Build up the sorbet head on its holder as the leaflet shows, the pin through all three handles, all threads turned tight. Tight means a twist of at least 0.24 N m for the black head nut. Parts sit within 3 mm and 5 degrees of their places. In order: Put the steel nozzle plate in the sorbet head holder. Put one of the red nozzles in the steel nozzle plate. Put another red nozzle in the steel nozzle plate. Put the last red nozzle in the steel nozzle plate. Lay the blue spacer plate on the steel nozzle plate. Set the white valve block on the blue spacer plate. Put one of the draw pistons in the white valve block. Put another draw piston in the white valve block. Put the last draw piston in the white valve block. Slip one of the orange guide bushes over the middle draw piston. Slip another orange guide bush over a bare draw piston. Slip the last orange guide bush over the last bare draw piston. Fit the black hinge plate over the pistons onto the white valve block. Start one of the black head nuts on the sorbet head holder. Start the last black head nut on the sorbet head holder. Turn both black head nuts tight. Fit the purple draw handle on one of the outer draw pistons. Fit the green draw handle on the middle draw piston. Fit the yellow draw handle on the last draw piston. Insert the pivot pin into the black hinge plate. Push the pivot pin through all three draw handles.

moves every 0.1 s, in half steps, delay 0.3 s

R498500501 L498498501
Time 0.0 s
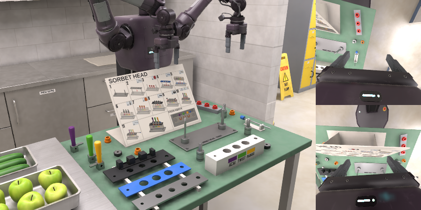C521 R509579587500600500574500567110e437487562 L594569620500600500574500567110e579494694

hold
L499498504
R496498501 L502496508497500499500
L508494510
L511492513496500499500
L514490517496500499500e494500519
L517488520494502500500e488498523
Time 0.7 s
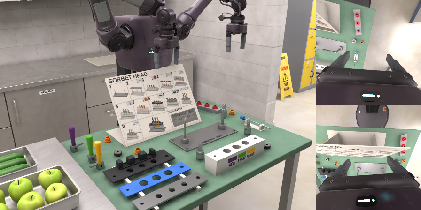C521 R509579587500600500574500567110e437487562 L595569621500600499574500567110e579495695

L518488524494502500500e490502528
L519488527492502501500e494506533
L520488529489502499500e493508538
L523488530489502499500e492512540
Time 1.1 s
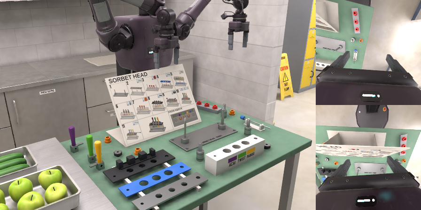C521 R509579587500600500574500567110e437487562 L599567624500600495574503567110e577495700

L521490533487504500500e492516540
L519492534488506502500e491518543
L518494534486506502500e492522545
L514496531484508501500e492528547
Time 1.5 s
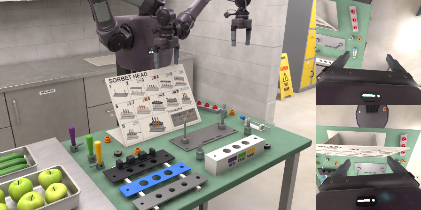C521 R509579587500600500574500567110e437487562 L604564631500599487576509565110e575497709

L512500530484510501500e494534546
L509504527482512502500e495538544
L506508519480514502500e497542541
L500510513479518501500e500546538
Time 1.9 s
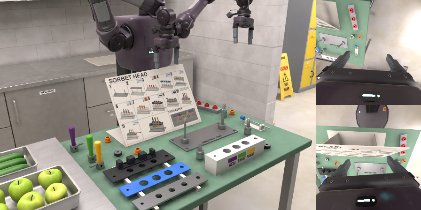C521 R509579587500600500574500567110e437487562 L608564637498597476579516560110e573503720

L496514506477520501500e503552535
L491516499477522501500
L487516492477526499500
L482516483474528498500e515562514
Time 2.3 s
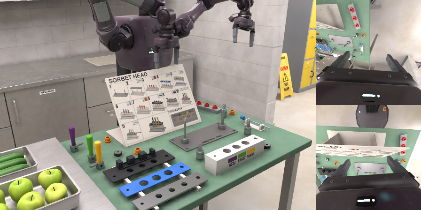C521 R509579587500600500574500567110e437487562 L610566642492591460585527545110e572513730

L476518472474532498500e521564508
L474518464475534495500e525560498
L470518459475536495500e529558491
L465518457477538493500e530554484
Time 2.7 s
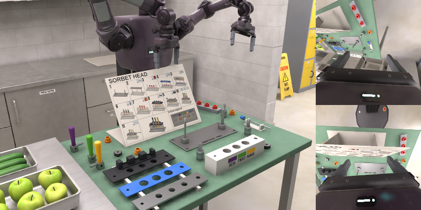C521 R509579587500600500574500567110e437487562 L608570639482582446592533520110e574526736

L463520451478538490500e534552476
L458522449479540488500e538548467
L455522447481544487500
L454524450482544485500
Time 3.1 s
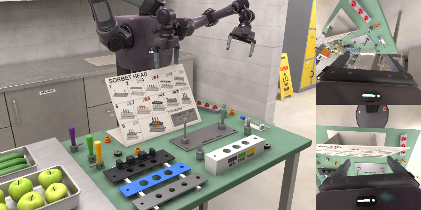C521 R509579587500600500574500567110e437487562 L602575630469573438595529487110e580539735

L454526450486544482500e536522450
L451522453487546479500e535506446
L452520457488546477500e533494445
R496500501 L455522464490546476500e530488444
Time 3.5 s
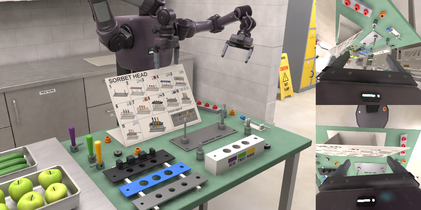C521 R509579587500600500574500567110e437487562 L592580618456568441587515453110e588548726

L460522469494544475500e529482440
L467522475495544472500e526474443
L473520481495542472500e516466444
L479518488497540472500e511458450
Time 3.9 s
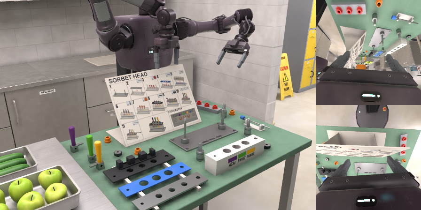C521 R509579587500600500574500567110e437487562 L584585609450571451569498427110e595547714

L487520494499538471500e507454449
L497518499501538470500e504452454
L508514504503534470500e499448458
L513512508505532471500e496450463
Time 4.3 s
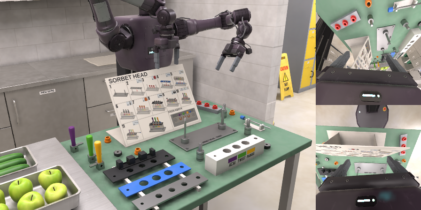C521 R509579587500600500574500567110e437487562 L579590604452581465539484409110e599540703

L519510513506530473500e492450469
L526506515506526473500e489452474
L530500515506522475500e486452477
L531498517507520477500e485452480
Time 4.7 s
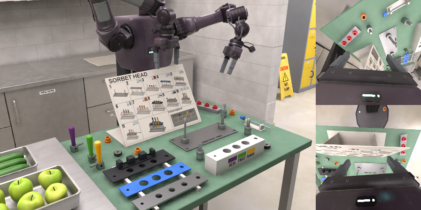C521 R509579587500600500574500567110e437487562 L581594605466592480505481402110e599529695

L533496519507518477500e484456482
L533494519508516479500e482460485
L532492519507514483500e483464487
L529490518506512485500e484468490
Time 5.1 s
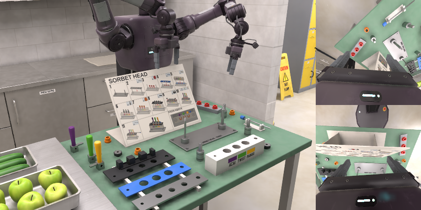C521 R509579587500600500574500567110e437487562 L588594609481598490485487402110e596519691

L525490517506510485500e484474490
L521490514506508487500e487478492
L516490511505506490500e489482493
L512492511502504493500e492486494
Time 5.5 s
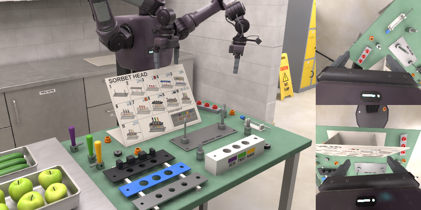C521 R509579587500600500574500567110e437487562 L595593613493600496474495404110e593511689

L507496508501502496500
L503498503501500497500
hold
hold
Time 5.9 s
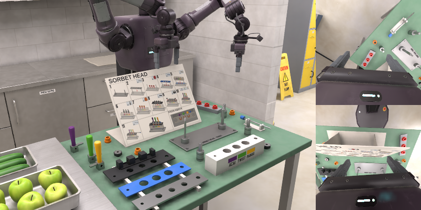C521 R509579587500600500574500567110e437487562 L599591615499600499470499405110e590507689

L496498501
hold
hold
hold
L496498501
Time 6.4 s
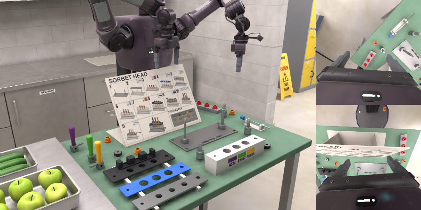C521 R509579587500600500574500567110e437487562 L600591615500600500470500405110e590506688

L494496502
hold
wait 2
R498496501 L498496501
R498486501e502488499 L498486501e500486494
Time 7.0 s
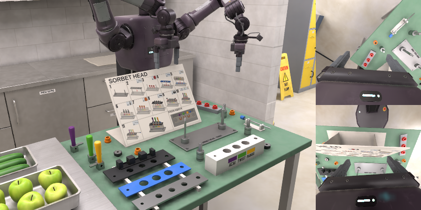C521 R509579587500600500574500567110e437487562 L599591616500600500470500405110e590506689

R496472501e504470499 L498470501e500468494
R496458501e502458499 L496456501e501458496
R496448501e501456502 L496448501e499454496
R498448501e499458503 L496448501e498454494
R498456501e502460499 L498456501e500460494
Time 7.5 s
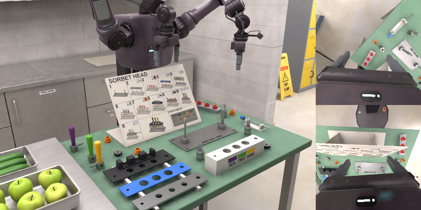C521 R509575587500600500574500567110e437484562 L600588616500600500470500405110e590503689

R496460501e504460499 L498460501e500462494
R498460501e504460499 L498460501e501460496
R498462501e504460499 L496462501e501460496
R496470501e508462498 L496470501e503464495
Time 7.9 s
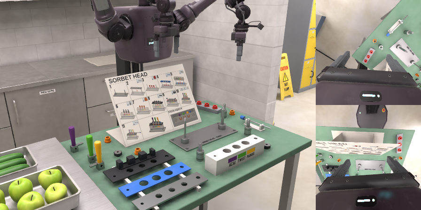C521 R509566587500600500574500567110e436474563 L599578616500600500470500405110e589493689

Re509474495 L496484501e504476492
hold
R498498501
hold
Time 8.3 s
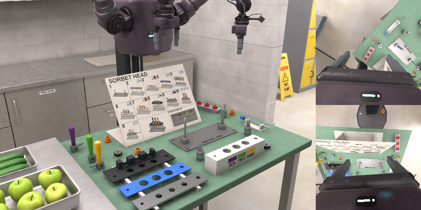C521 R509557587500600500574500567110e436466563 L599570616500600500470500405110e590485689

hold
hold
B502495502
B506484506
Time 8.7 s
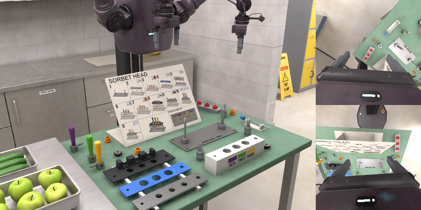C521 R509556587500600500574500567110e437464562 L599569616500600500470500405110e590484688

B511471512
L492496490 B516460516
B520452518
B521446520
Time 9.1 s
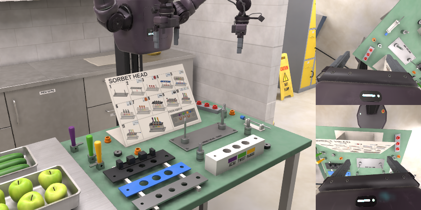C521 R509556586500600499573501568110e436464559 L599569615500600499471499404110e588484687

B522445522
B521447522
R501498510 B519453519
B516461516
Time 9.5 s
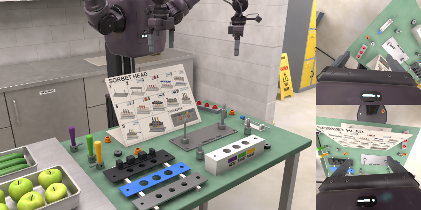C521 R503556569500600500570500571110e432465537 L592568602500600500475500403110e577483672

B512471512
B506483507
L501500508
hold
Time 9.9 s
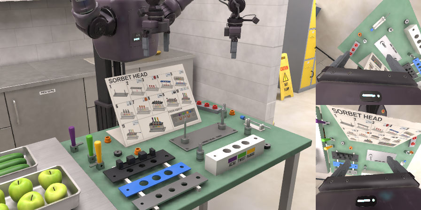C521 R498556547500600500565500576110e430464514 L584568587500600500482500402110e566484659

hold
hold
hold
hold
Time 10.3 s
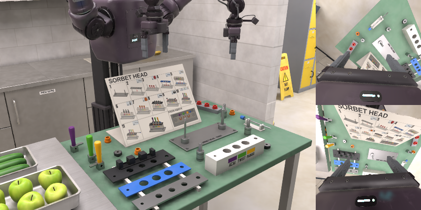C521 R497556543500600500564500577110e429464510 L583568584500600500483500401110e564484656

hold
hold
hold
hold
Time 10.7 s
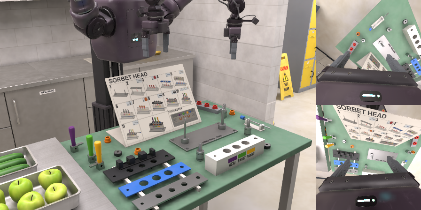C521 R497556544500600500564500577110e429464510 L583569585500600500483500401110e564484655

R500516481500510500464e513518477 L490516514500500500460
R503534457500522500500e520532458 L481536527500500500460
R505550437500532500500e522544446 L474554538500500500460
R505560425500540500500e517546448 L467566549
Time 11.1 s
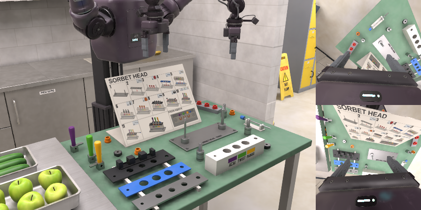C521 R497556544500600500564500577110e429464510 L583568585500600500483500401110e564484656

R503564419499542498500 L463570554500500500460e513552546
R503564419497544499500 L464570558500500500460e512562549
R504564421498544501500 L464572558500500500465e509570547
R506564420497544499500e511550463 L464574556e505574547
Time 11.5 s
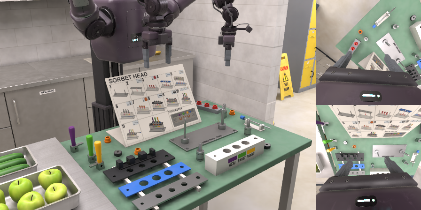C521 R499567531499600501580500560089e433473499 L578580593500600500483500401091e565490663

R507564418497544499500e507564458 L464574556e500578551
R506566416499542498500e505570458 L463572554e489580550
R506566416499542498500e506562467 L464572556e481576550
R504566417497544499500e508558472 L464572556e472564549
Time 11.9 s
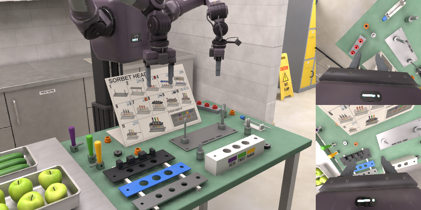C521 R501581513500600500595500530074e435483491 L570597605500600500483500401042e566506675

R505566418497544499500e509558476 L464572556e465552547
R507564420499544498500e510562480 L466572555e461538542
R507564420499544498500e513560483 L467570555e464522537
R507564418500544500500e522550489 L470564550e468512530
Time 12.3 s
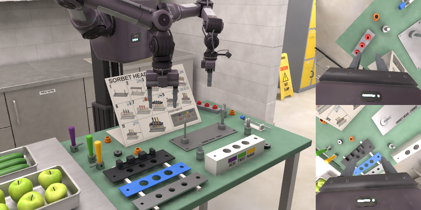C521 R503595497500600501600500502074e435497484 L564611616500600500483500401042e561523687

R507564418500544500500 L475550540e479504519
R509564417497542499500 L481534527e489500510
R509564417497542499500e530556496 L490516514e495500504
R509564419499542498500e535562499 Le500500500
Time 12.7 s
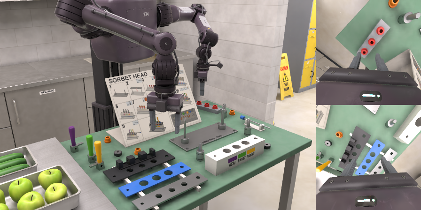C521 R505611476499600501593501464074e438509480 L556629629500600500483500401042e553529696

R506564422499542498500
R508558428497540499500 L498498501
R507544443497532499500
R507528462499522498500
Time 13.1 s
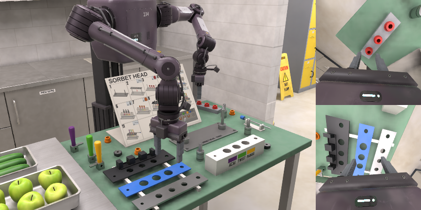C521 R507626458499600501577501436074e445520479 L553634633500600500483500401042e550529698

R505512482
R501502496497502499500
hold
hold
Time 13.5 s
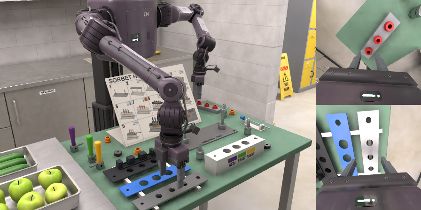C521 R508636446499600500560501420074e454530481 L553634632500600500483500401042e550529698

hold
hold
L500500500
R496496501
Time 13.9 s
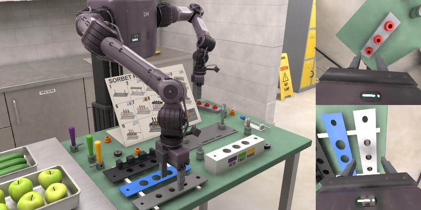C521 R508637444500600500558500418074e454530481 L553634633500600500483500401042e550529698

L498500501
hold
hold
R498514501
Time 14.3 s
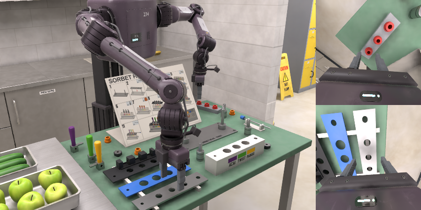C521 R508637444500600500558500418074e454530481 L554634632500600500483500401042e550529698

R498530501
R496534501
R498530501
R498524501
R498516501
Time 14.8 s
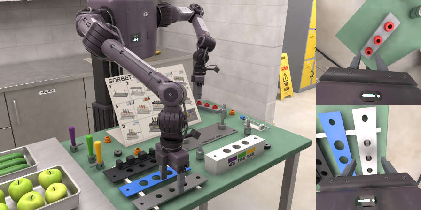C521 R508641444500600500558500418074e456532482 L554634632500600500483500401042e551529698

R497508503
hold
hold
R496498501502500499468
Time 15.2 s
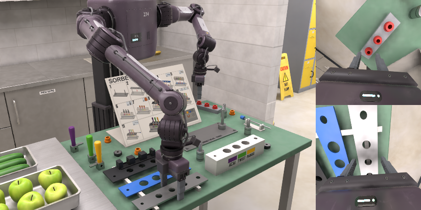C521 R508646444500600500558500418074e458536483 L554634632500600500483500401042e551529698

hold
hold
hold
R498498501
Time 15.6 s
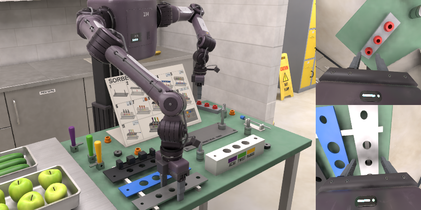C521 R508647444500600500558500418074e458536483 L554634632500600500483500401042e551529698

hold
hold
hold
R498494501
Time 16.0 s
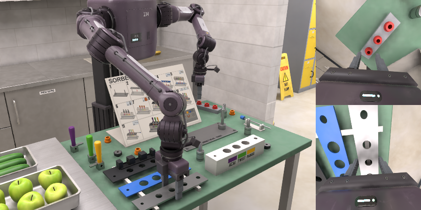C521 R508647444500600501558501418056e458536483 L554634632500600500483500401042e551529698

R499474503
R501452508
R511436532
R520432561
R531444582
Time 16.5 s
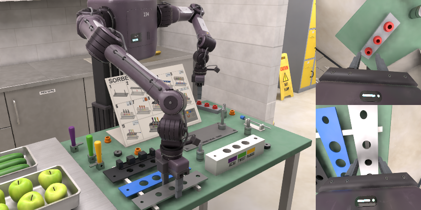C521 R508645444500600501558501418056e457535483 L554634632500600500483500401042e551529698

R537460595
R541468598500500500500
R541468598
R539468599
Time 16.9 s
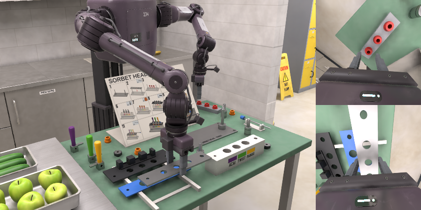C521 R513632458500600500558500418056e452527480 L553634632500600500483500401042e550529698

R536468598
R539468599
R539468599
R539470599
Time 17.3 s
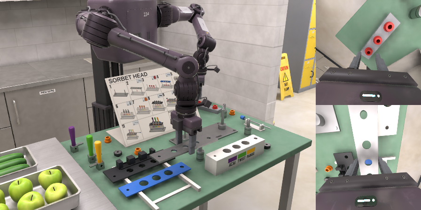C521 R523626480500600500557500418056e455524481 L554634632500600500483500401042e551529698

R539474599
R539478599e559492531
R537480600e565484538 Le507500496
R539480599e565480544
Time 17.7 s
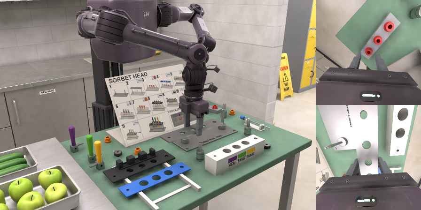C521 R531620502500600500557500418056e463523485 L554634632500600500483500401042e551529698

R539484599e564490548
R535490596e561500552
R534490590e558494557
R525492572e549488553
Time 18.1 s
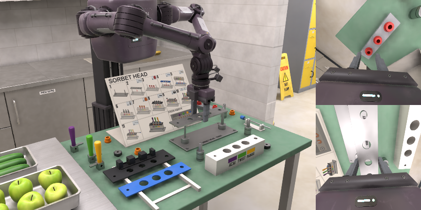C521 R539617521500600500557500418056e477520493 L554634632500600500483500401042e551529698

R516494549e531492536
R506496523e518500522
R499496504e507500508
Re504498505
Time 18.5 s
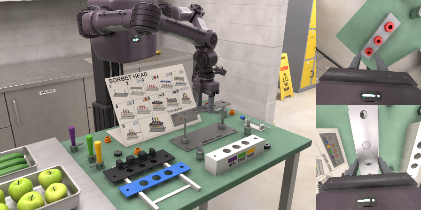C521 R548616542500600500557500418056e489519505 L554634633500600500483500401042e551529698

R496494499
hold
R497496503
R496506501
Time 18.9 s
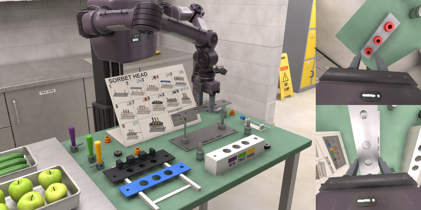C521 R548617544500600500557500418056e490518507 L554634632500600500483500401042e551529698

R496518499
R496522499
R496524499
R497536499
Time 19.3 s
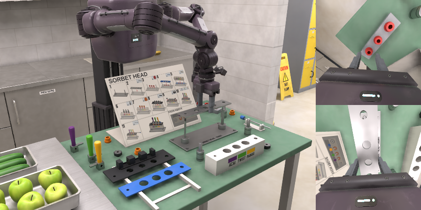C521 R548618544500600500558500418056e491519507 L554634633500600500483500401042e551529698

R497548499
R496550501
R496550501
R496546499
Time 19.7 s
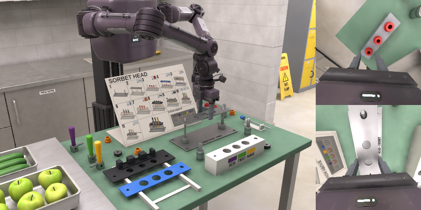C521 R548627544500600500558500418056e492523508 L554634632500600500483500401042e551529698

R496540501
R498528501
R498516501
R496504499
